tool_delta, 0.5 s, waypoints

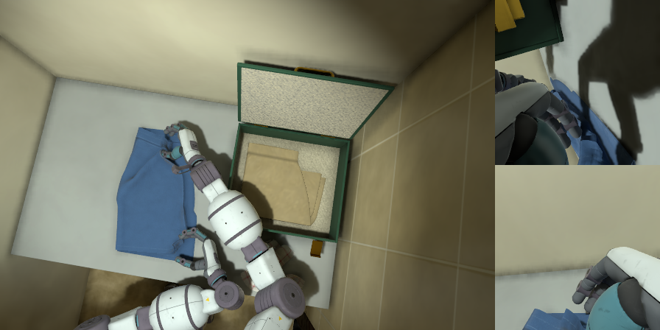R -297 1263 280, -75 65 12, 17 0 99, 59, tips 21 17 154, 30 97 155, 6 95 155. L -231 1279 -100, -92 36 14, -21 -15 -97, 59, tips 21 -17 154, 30 -99 155, 6 -94 155. Base. Camera 1330, 0 99 15, 100 0 0

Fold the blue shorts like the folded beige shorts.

R498505494500500500506t500498500i500503500m499506500 L500504496500500500506t500502500i500499500m500493500 B500500500
